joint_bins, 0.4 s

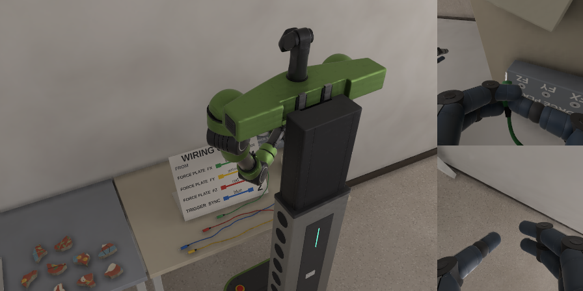R joints 47 40 41 10 -102 13, 511 -653 4, 22 -22 -95, 44 -85 30, 21, tips 0 -20 146, 12 19 147, -12 19 147. L joints -59 24 82 -27 -102 -38, 445 -284 120, 34 -49 -80, 24 87 -43, 0, tips 0 7 127, 12 3 127, -12 -13 132. Torso joints 631. Base. Camera -890 757 1487, 68 -35 -65, -48 -88 -3

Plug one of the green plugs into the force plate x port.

128 128 128 128 128 128 46 128 128 128 128 128 128 128 128 128 127 125 115 75 143 119 0 128 128 129 128 128 128 128 128 128 128 128 128 128
